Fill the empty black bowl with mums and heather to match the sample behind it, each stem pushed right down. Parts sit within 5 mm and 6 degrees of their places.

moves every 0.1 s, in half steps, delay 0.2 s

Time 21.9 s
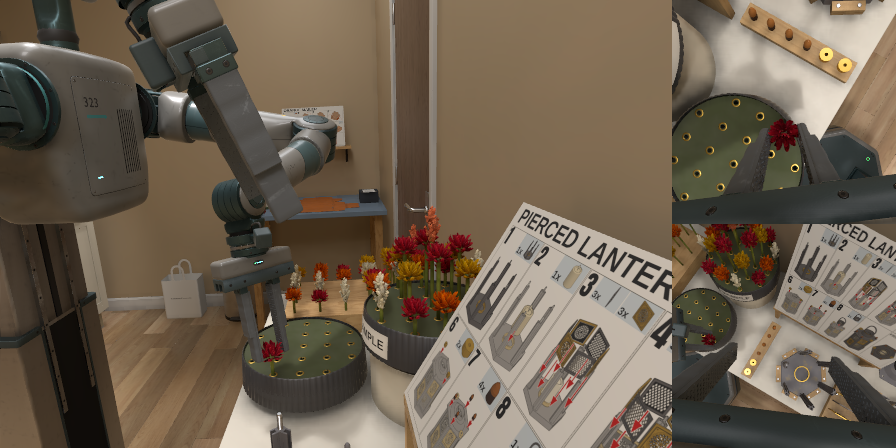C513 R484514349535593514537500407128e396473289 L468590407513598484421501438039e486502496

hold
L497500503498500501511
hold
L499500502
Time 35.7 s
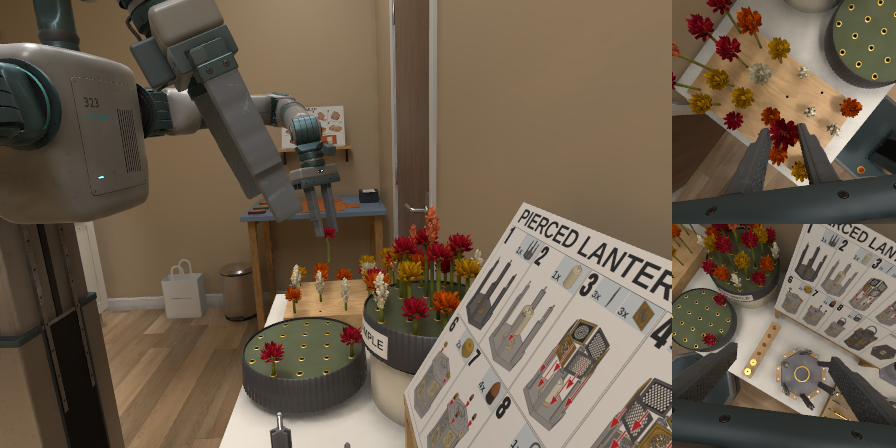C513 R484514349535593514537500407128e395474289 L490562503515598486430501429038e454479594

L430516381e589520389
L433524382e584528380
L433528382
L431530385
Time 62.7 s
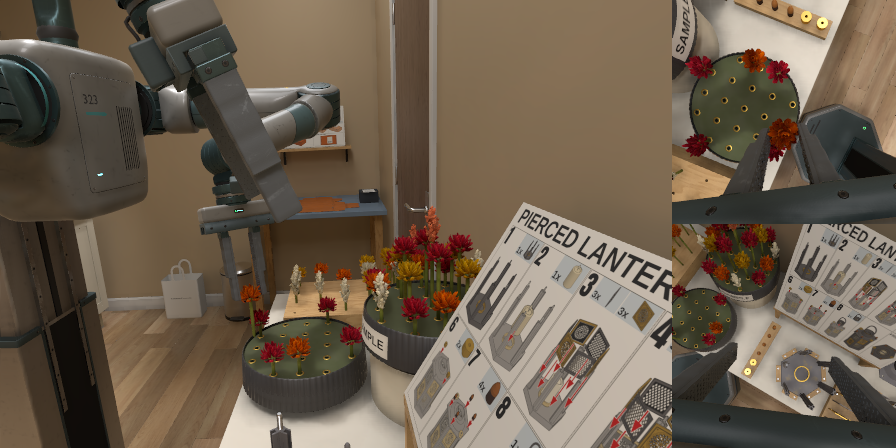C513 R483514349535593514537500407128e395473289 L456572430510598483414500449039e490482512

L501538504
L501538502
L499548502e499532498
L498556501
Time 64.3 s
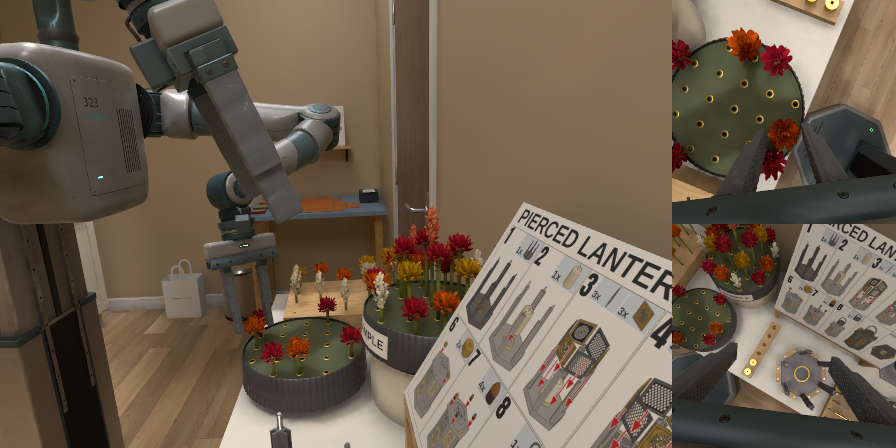C513 R484514349535593514537500407128e396474289 L456589430511598483414500449049e489495512

L499472504
L503448510
L515426529
L526422553500498500500
L542440580500496500500e497438599
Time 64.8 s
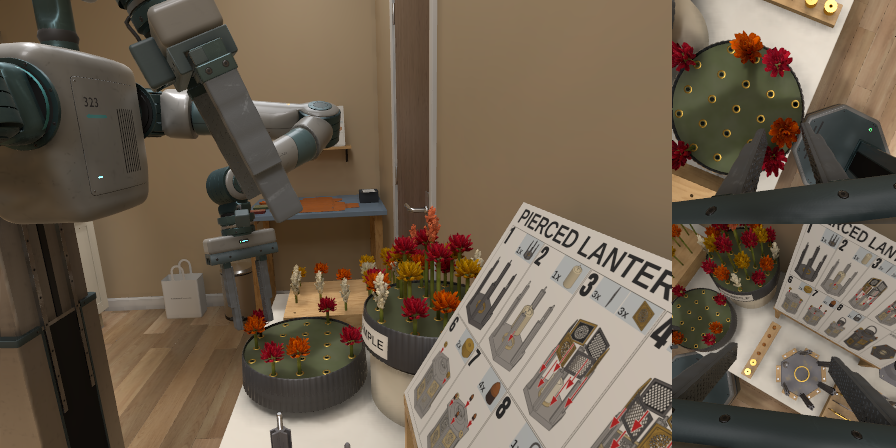C513 R483514349535593514537500407128e396474289 L457585431511598482414500449049e489492513

L552466600500494500504e491452619
L561488609500494500500e481470635
L562498613500494500500e473476637
L564500615500494500500
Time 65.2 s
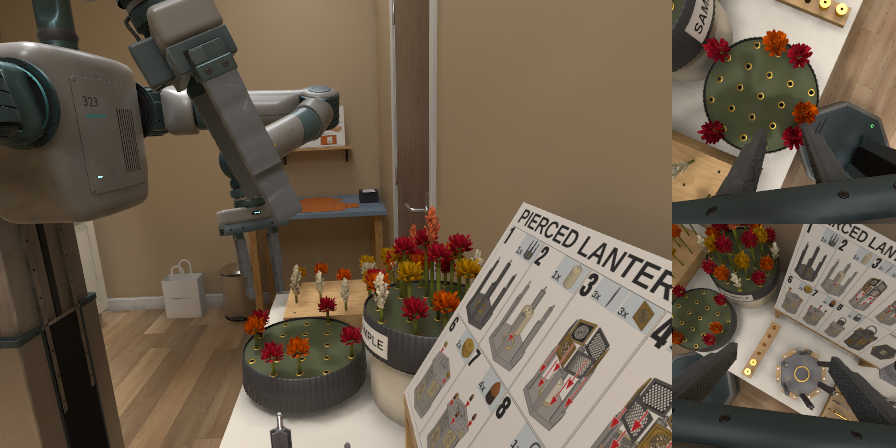C513 R483514349535593514537500407128e396473289 L463574442511598482415501448049e489482527

L562500613500494500500
L562500615500494500500
L564500615500494500500
L564500615500494500500e444480608
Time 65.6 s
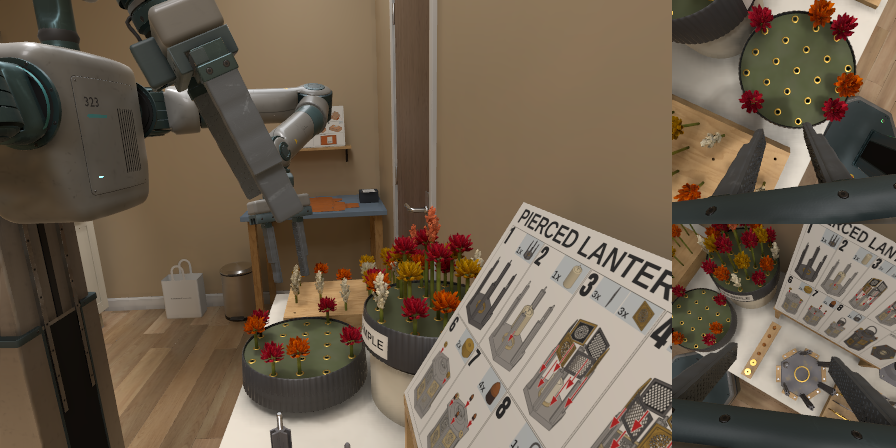C513 R484514349535593514537500407128e395473289 L474574461512598482417500445053e483479550

L562500615502494499500
L564500615502494499500
L562500613500494500500
L561500611500494500500
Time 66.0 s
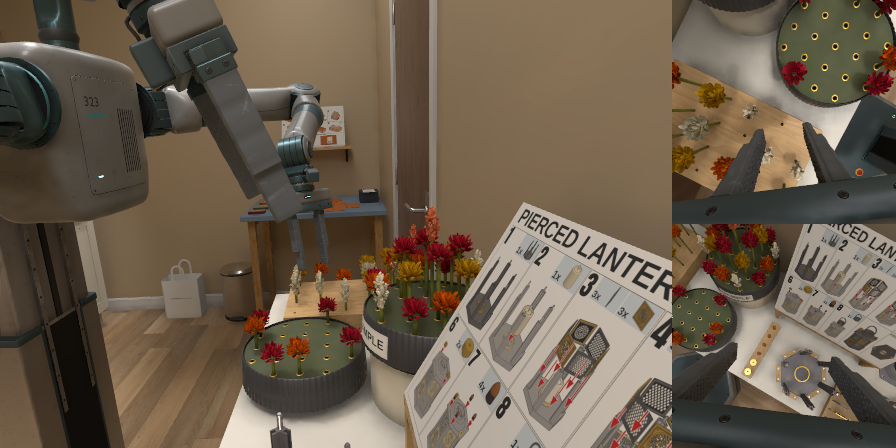C513 R483514349535593514537500407128e395473289 L485575480512598483418500442053e474476570

L557500604499494498500e446490566
L548500588e458492548
L536500567
L520498542502498499500
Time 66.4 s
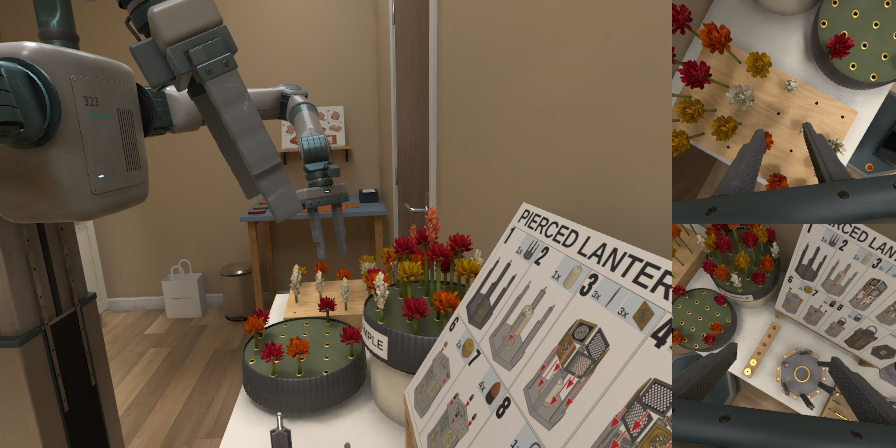C513 R483514349535593514537500407128e395473289 L496575498512598483420499439053e463475584

hold
L502498508
hold
hold
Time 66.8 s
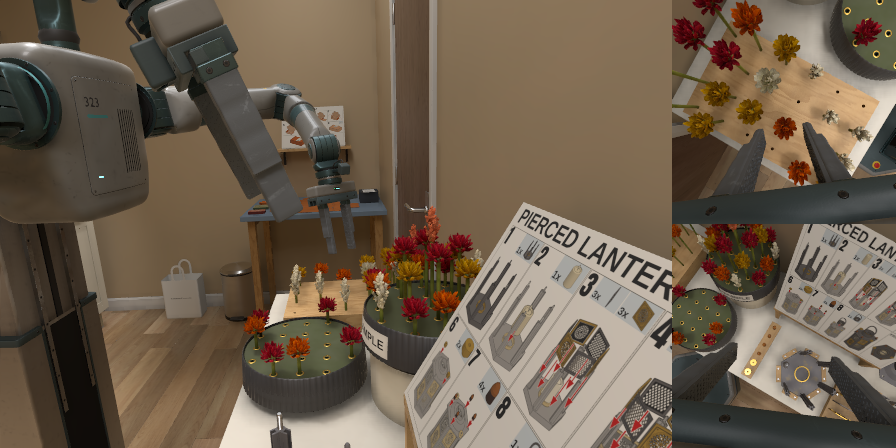C513 R484514349535593514537500407128e395474289 L501575507513598483421500438053e459474589

hold
L496528499
L494556500
L494580500
L496582501
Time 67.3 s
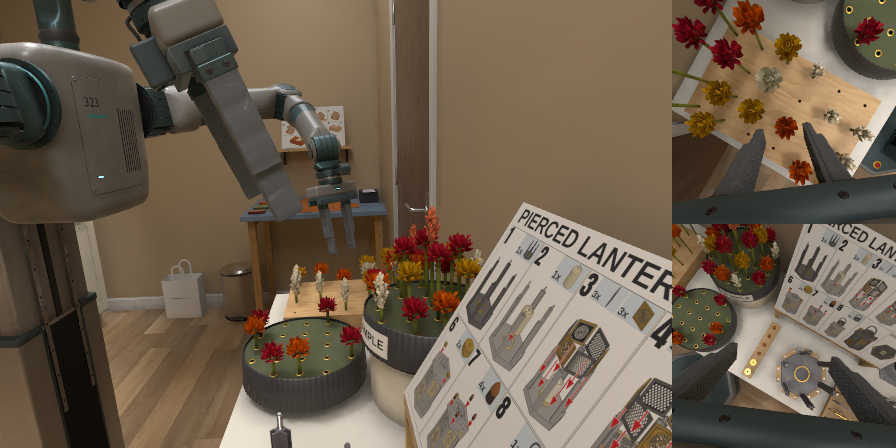C513 R483514349535593514537500407128e395474289 L501576507513598484421500438053e459474588

L498570501
L498550501e513524486
L498528501e508512491
hold
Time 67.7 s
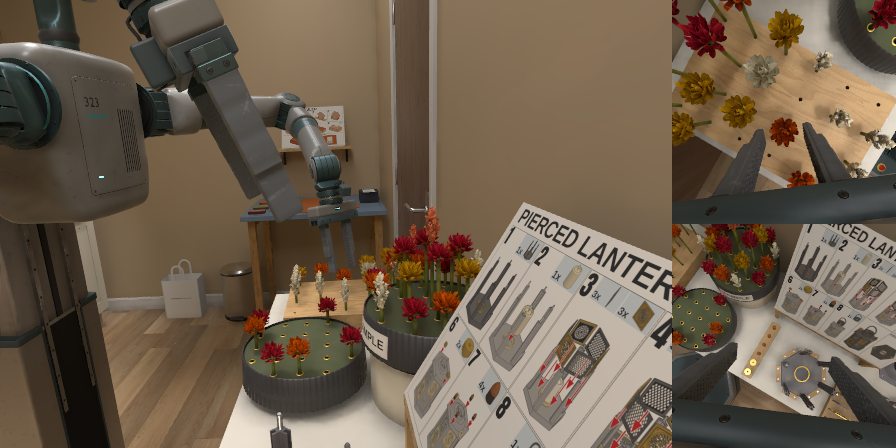C513 R484514349535593514537500407128e395474289 L500589507513598484421500438053e461482586

hold
L498498501500500500481
hold
hold
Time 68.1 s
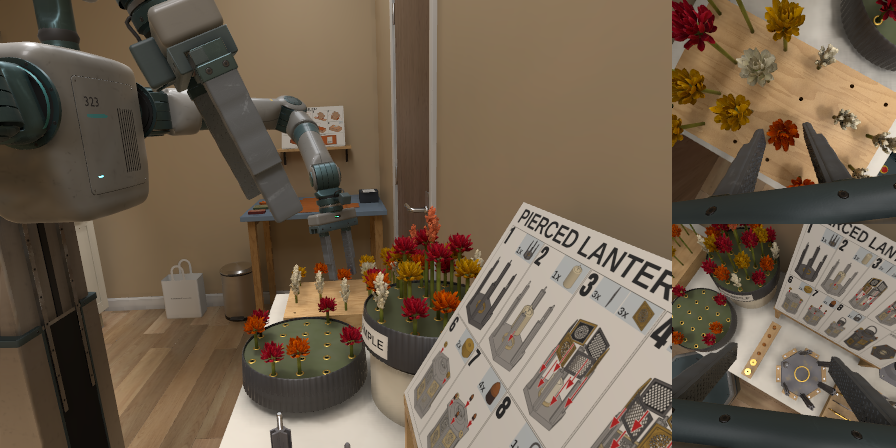C513 R483514349535593514537500407128e395473289 L500593507513598484421500438053e462484585

hold
L498494501500500500493
L499472502
L498444501499500498504
L498408501
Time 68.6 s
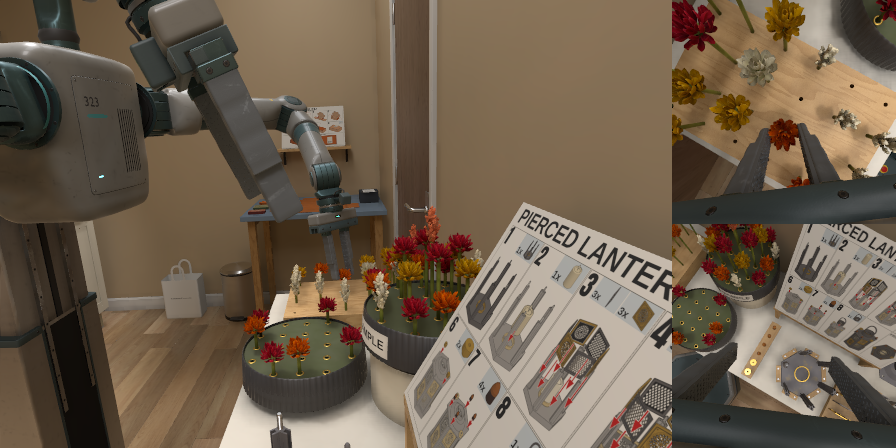C513 R484514349535593514537500407128e395473289 L500593507513598484421500438039e462484585

L498386494e487436512
L498382471500500500500
L498392444
L498410415
